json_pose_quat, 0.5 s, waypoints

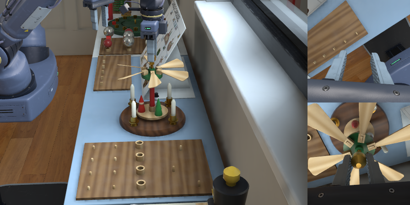R 510 -153 227, 0 0 -100, 25 97 0, 25. L 338 110 252, 0 0 -100, -65 -76 0, 40. Base. Camera 442 -1519 743, 5 90 -44, 100 -6 -1
{"right": {"position": [0.510, -0.153, 0.227], "rotation": [0.002, -0.127, -0.992, 0.000], "gripper": 0.025}, "left": {"position": [0.338, 0.110, 0.252], "rotation": [0.001, 0.939, -0.344, -0.001], "gripper": 0.040}, "base": [0.000, 0.000, 0.000]}

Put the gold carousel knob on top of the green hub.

{"right": {"position": [0.510, -0.153, 0.217], "rotation": [0.001, -0.130, -0.992, 0.000], "gripper": 0.019}, "left": {"position": [0.339, 0.109, 0.252], "rotation": [0.000, 0.938, -0.346, -0.002]}}
